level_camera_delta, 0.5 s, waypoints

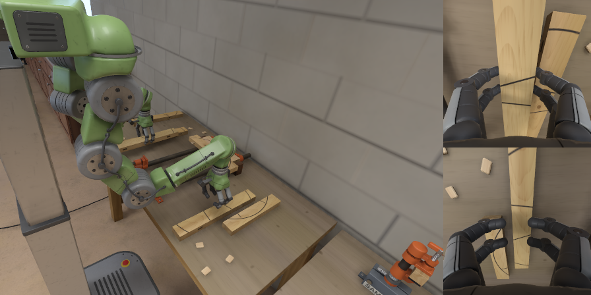R 60 689 723, 0 100 0, -64 0 77, 32, tips 18 -24 131, 18 24 131, -18 24 131, -18 -24 131. L -344 736 1217, 0 100 0, -69 0 73, 52, tips 18 34 146, 18 -34 146, -18 -34 146, -18 34 146. Base. Camera 807, 7 52 85, 99 -13 0

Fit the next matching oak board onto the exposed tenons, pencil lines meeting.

R500500500500500500501t500500500i500500501m500500500r500500500 L500499500500500500485t500487497i500520495m500520495r500480495 B466462500
